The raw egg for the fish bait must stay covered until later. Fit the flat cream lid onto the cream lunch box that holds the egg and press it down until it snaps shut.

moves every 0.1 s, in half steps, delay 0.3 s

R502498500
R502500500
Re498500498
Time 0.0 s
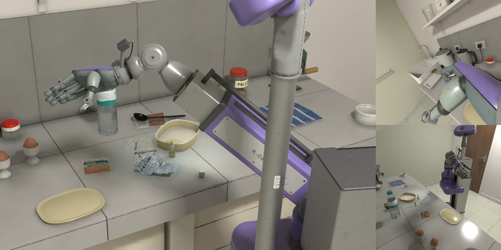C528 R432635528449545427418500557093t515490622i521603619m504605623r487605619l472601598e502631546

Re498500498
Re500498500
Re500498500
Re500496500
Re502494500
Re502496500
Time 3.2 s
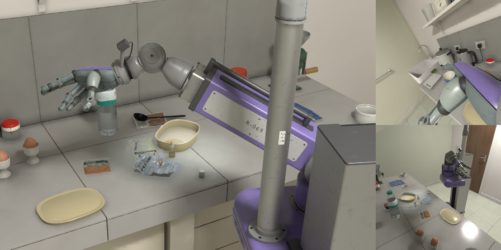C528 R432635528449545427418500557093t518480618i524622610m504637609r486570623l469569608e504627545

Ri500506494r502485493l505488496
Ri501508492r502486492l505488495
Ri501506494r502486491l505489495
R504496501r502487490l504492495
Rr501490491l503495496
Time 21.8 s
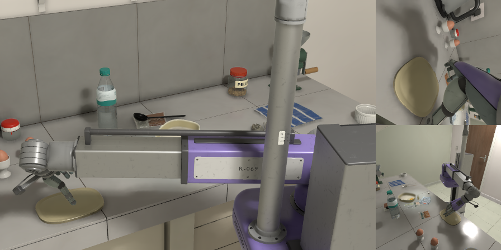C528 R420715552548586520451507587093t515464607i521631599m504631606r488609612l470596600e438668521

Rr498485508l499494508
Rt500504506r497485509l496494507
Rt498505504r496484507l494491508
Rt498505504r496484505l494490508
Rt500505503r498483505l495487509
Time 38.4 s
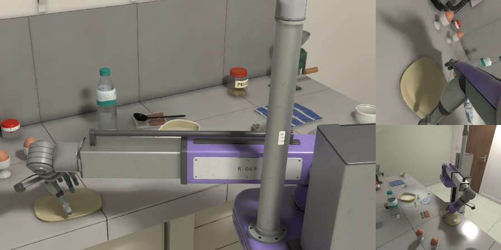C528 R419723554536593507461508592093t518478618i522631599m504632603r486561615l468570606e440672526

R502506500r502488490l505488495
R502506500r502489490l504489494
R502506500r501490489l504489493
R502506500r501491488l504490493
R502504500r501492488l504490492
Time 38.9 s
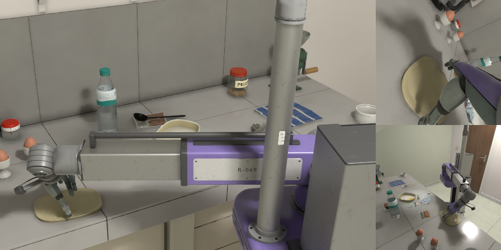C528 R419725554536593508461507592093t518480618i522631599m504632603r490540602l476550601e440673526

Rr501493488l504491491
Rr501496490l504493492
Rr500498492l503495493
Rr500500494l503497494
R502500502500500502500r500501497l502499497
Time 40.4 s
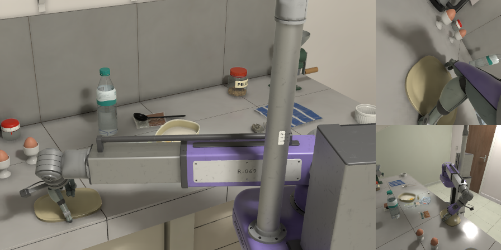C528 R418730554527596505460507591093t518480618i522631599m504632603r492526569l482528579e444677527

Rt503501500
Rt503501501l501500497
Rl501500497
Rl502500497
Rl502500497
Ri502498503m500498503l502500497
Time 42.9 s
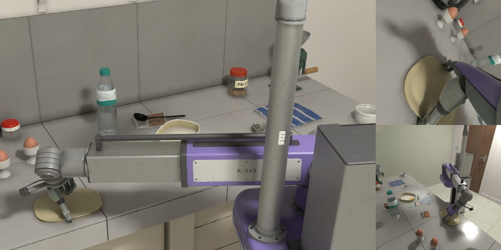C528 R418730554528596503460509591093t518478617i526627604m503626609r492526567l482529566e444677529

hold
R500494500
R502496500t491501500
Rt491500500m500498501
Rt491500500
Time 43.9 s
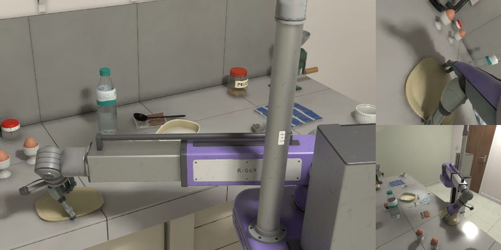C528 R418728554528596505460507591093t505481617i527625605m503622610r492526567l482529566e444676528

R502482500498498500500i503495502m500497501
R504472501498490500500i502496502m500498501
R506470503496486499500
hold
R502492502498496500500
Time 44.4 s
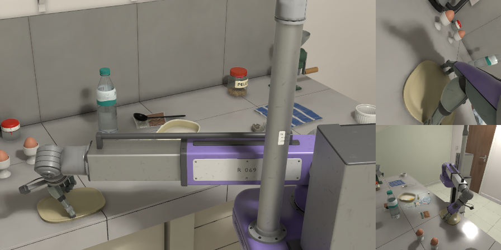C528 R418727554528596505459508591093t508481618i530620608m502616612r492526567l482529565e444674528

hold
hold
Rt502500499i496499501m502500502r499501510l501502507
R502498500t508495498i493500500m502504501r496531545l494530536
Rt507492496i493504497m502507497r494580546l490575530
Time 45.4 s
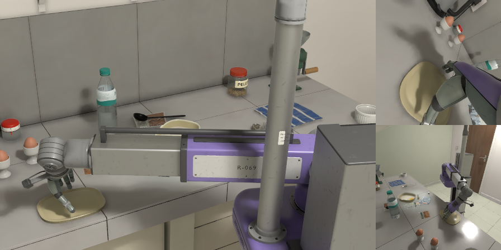C528 R419723554528596505453509588093t518471613i522623606m504624610r486609614l470604596e446671529

hold
Rt499500499r499499503l497499501
Rt498503506r498495506l498492510
Rt499503506r499488509l499494508
Rt500504505r499485509l500496505
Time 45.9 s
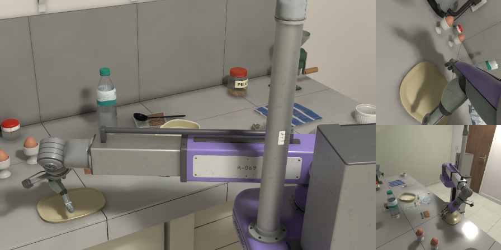C528 R419723554528596505453509588093t519463606i521630599m504632603r487632600l468624577e446671529

Rt500504503r497485508l498495506
Rt500504503r495484507l495488510
Rr497483506l495487510
Rt500502501r499483504l495486509
Rt500502501r501483503l497486507
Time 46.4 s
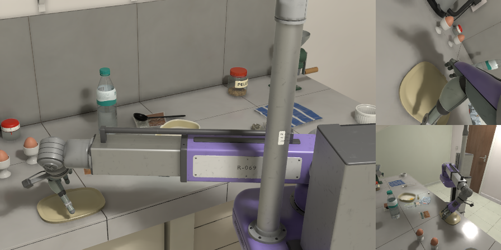C528 R419723554528596505453509588093t517469614i521630599m504632603r484614613l465615588e446671529

Rr502483502l500486506
Rt500501500r502484500l503487505
Rt500501500r502484499l504487504
Rt500502500r502484498l505487503
Rt500503501r502484497l505487502
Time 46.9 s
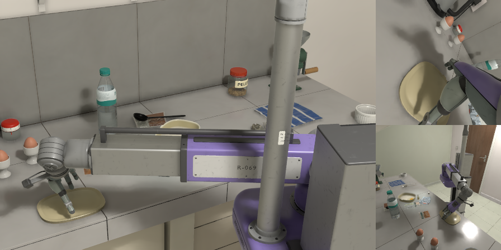C528 R419723554528596505453509588093t517473617i521630599m504632603r483586619l459592602e446671529

R502498500502500500500t501504501r502485496l506487501
R502498500504500503500t501504501r502485495l505487500
R502500498504500503500t501503501r502486494l505487499
R502502498t500502500r502486493l505487498
R502504500502500500500r502487492l505488497
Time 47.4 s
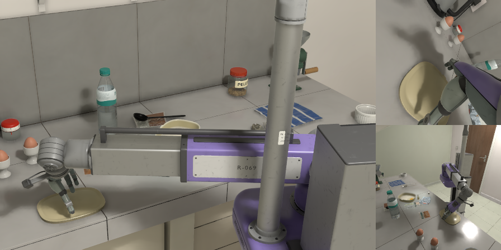C528 R419723554528596505453509588093t518477618i521630599m504632603r486562615l467572606e446671529

R502506500r502488491l505488496
R502506500r502489490l505488495
R502506500r501489489l505489494
R502506500r501490489l505489493
R502506500r501491488l504490492
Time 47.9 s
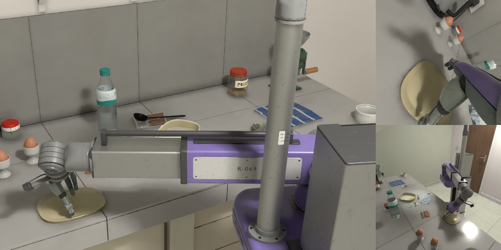C528 R419724554527596507453507588093t518480618i521630599m504632603r489540603l475552602e447672528

R502506500r501492488l504491492
Rr501495489l504491491
Rr501497491l504493491
Rr500499493l503495493
Rr500501495l503497494
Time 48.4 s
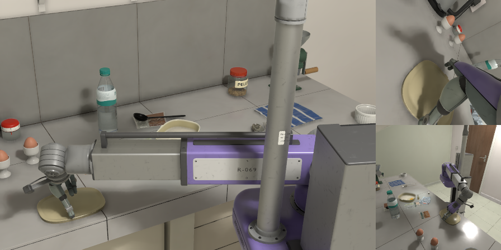C528 R419726554527596507453507588093t518480618i521630599m504632603r491525585l480535591e447674527

Rr500501499l502499498
R506498497500498500500r500501499l502500498
R511500493500494500500r500501499l502500498
R511504491500492500500
R507510495r499500498l502499498
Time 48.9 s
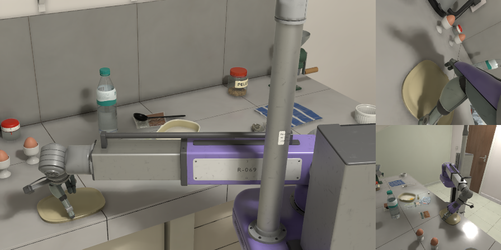C528 R419726554527596507453507588093t518480618i521630599m504632603r492524575l482529583e447674527

R502512498r499500498l502499498
R502512502
R501508504r500501499
R499504504498500500500r500501499
R499502504496500499500r500501499l501500499
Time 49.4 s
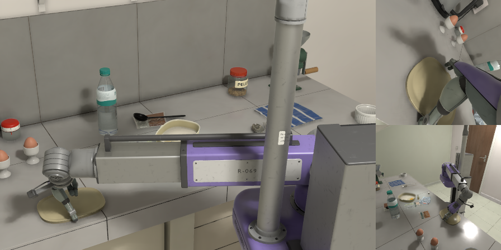C528 R420728553527596509450507586093t518480618i521630599m504632603r492525571l483529581e449676526

R500502502494500497500r500501499
R502502502494500497500r500501499l501500499
Rl502500499
R502500500498500500500l502500499
R502498500498500500500
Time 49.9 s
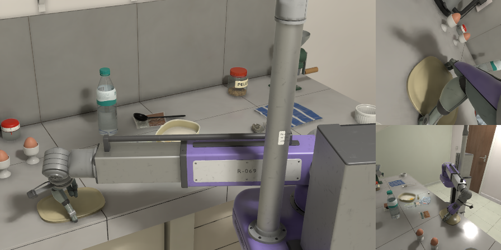C528 R420730553529596506450510586093t518480618i521630599m504632603r492526569l483528580e448677528

Rl501500499
hold
Rl501500499
Ri503499502m500499502l501500499
Ri502499502
Rm499498502l501500499
Ri501499502m499497502l501500498
Rt501500500i504498502m497499502
Rt502500500m497499502
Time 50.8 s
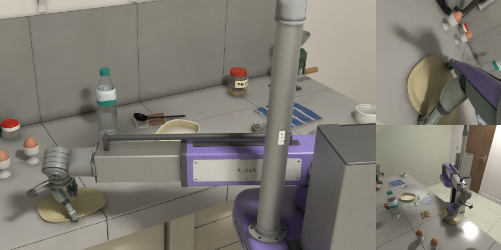C528 R420730553529596504450511586093t518480618i523630600m504631605r492526568l483528579e448676529

Ri504498502m496498502l501500498
R500500500t502500501i504498502m498498502
hold
Rt502501501i502498502m500499502l502500498
Rt501502500
hold
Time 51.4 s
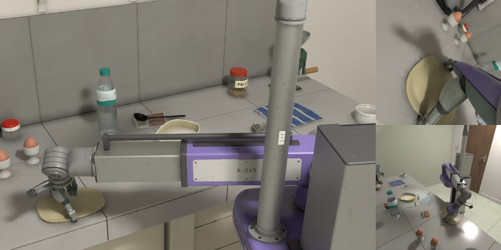C528 R420730553529596504450511586093t520479618i527630601m500629607r492526568l483528577e448676529

Rt496501500l501500498
Rt495501500
R502498500t495502500
Rl501500498
Rt498502500
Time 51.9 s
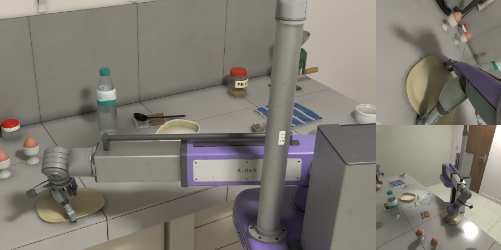C528 R420730553529596505450511586093t521480618i528630601m499629609r492526568l483528576e448676528

R502498502t498501500
Rt498500500l502500498
hold
R502498500
hold
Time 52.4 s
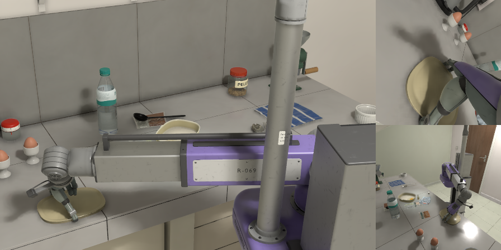C528 R420730553529596505450511586093t516481618i528630601m500630609r492526568l482528574e448676529

R502496500t498500500
Rt496500500
R502496500t495500500
Rt497501500i501499501
Rt501501501i502499501m500499501l501500498
Rt504500501
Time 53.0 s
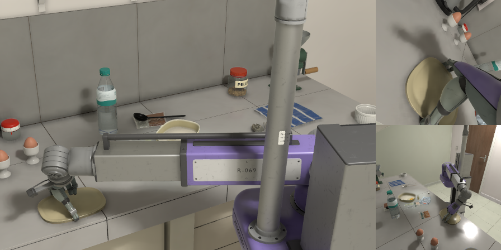C528 R420729553529596504450511586093t513480618i529629602m500629609r492526568l483528574e448676529

Rt504500500i502499501
R500490502t505500499l502500498
R502480502i502498501
R506474503497496506500t503501500l502500498
R512476502494490511500t506499500
R516480504492486517500t506499500
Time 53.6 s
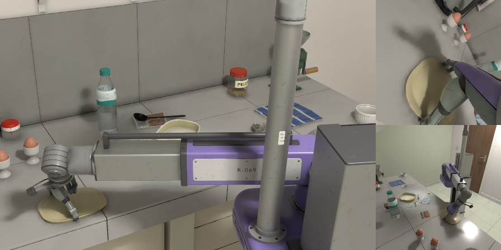C528 R420728553529596504450511586093t516480618i532628603m500628610r492526568l482528573e448675529

R516482504492486517500t503499500
R512486504494490513500t499500500
Rt497500500
Rt496500500
Rt498500500
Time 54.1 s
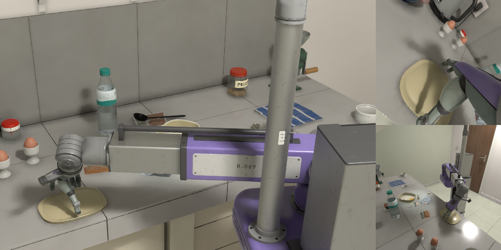C528 R422723554519598501441510580093t522480618i533626604m500628610r492526568l482528572e457670532

hold
Rt499500500l501501495
hold
Rt499500500l501501495
Rl501501496
hold
R502498500500500502500
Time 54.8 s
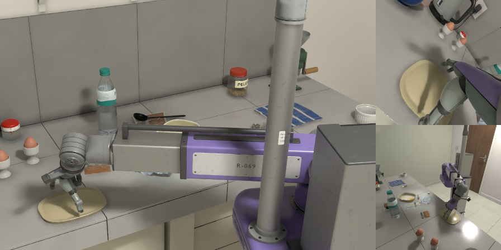C528 R422723554517599501441510580093t517480618i533626604m500628610r492526568l482528569e459670532

Rl502500498
hold
R502498502i496497503m504492504r499501509l501501507
Rt498495498i491493505m504493503r496530543l494530537
Rt499491495i492497502m503498499r494578546l489575530
R502498500t499488491i493503496m501505495r493594522l488588504
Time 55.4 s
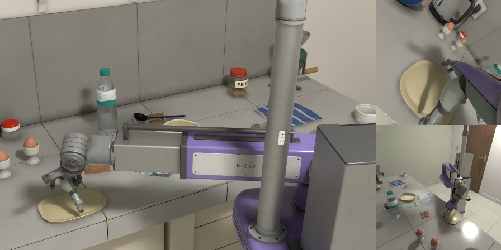C528 R423723554516599501440509580093t517480618i532626604m500628610r492526569l482529565e459670532

Rt499489491i496509492m501510491r499572494l490565479
Rt499492493i498508493r502534486l498526481
Rt500496496m500505495r502512492l501507492
Rt500498497r501508493l501505494
Rr500506495
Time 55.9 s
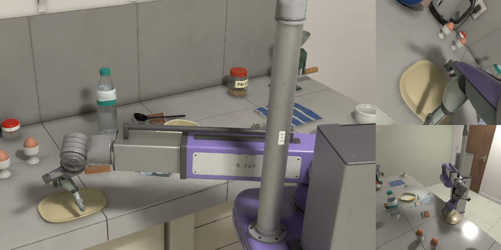C528 R423723554516599501440509580093t515466608i522628602m504629606r486621608l467618585e459670532

Rt501500500r499500501l496500499
Rt505502506r498495506l497492510
Rr498486509l499495507
Rt500503505r498485509l500496505
Rt498504504r497484508l498494506
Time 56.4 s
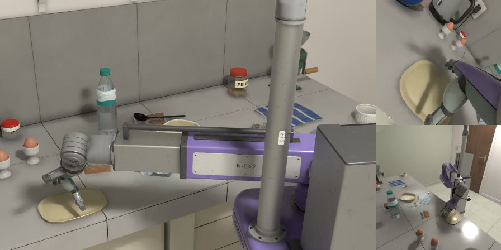C528 R423723554516599501440509580093t516463606i522631599m504632603r487630602l466623579e459670532

Rt498505503r496484506l495488510
Rt499504503r497483505l495488510
Rt500503502r499483504l496486509
Rr501484503l497486508
Rt500502500r502484501l499486507
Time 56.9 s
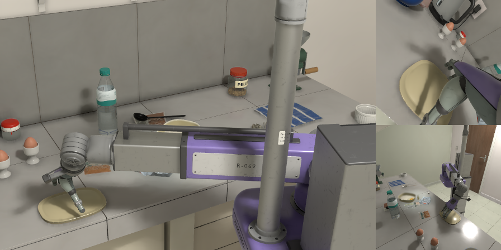C528 R423723554516599501440509580093t517469614i522631599m504632603r482607614l462610592e459670532

Rt500501500r502484500l502487505
Rt500501500r502484499l505487504
Rt500503501r502484498l505487503
Rt501503501r502485497l506487502
R502498500502500500500t501504501r502485496l505487501
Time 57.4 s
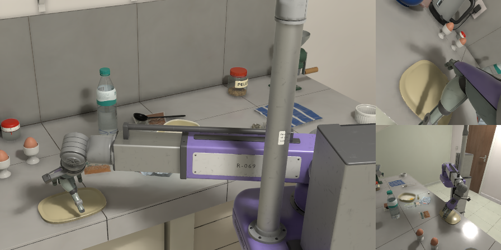C528 R423723554516599501440509580093t517473616i522631599m504632603r484581618l460588604e459670532

Rt501504501r502485495l506487500
R502500498504500503500r502486494l505487499
R502504498t500502500r502487493l505487498
R502506498r502487492l505488497
R502506500r502488491l505488496
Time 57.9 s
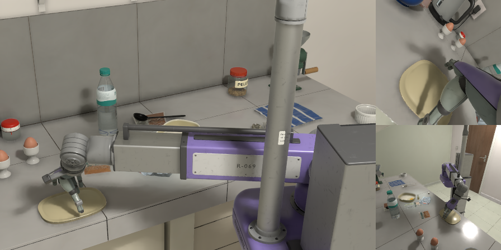C528 R423723554516599502440508580093t518479618i522631599m504632603r487557612l469568606e459670532

R502506500r501489490l505488495
R502506500r501490489l505489494
R502506500r502491489l505489493
R502506502r502492488l504490493
R502504502r501493488l504490492
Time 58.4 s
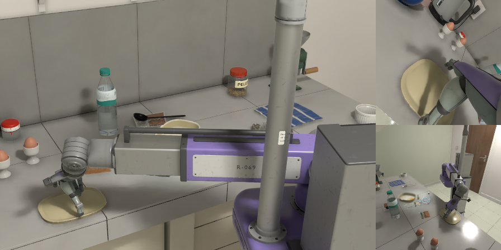C528 R423725554515599503440507580093t518480618i522631599m504632603r490537599l477548601e460672531

R502502500r501494488l504491491
Rr500496490l503493492
Rr500499492l503496494
Rr500500494l502498495
Rr500500498l502499498
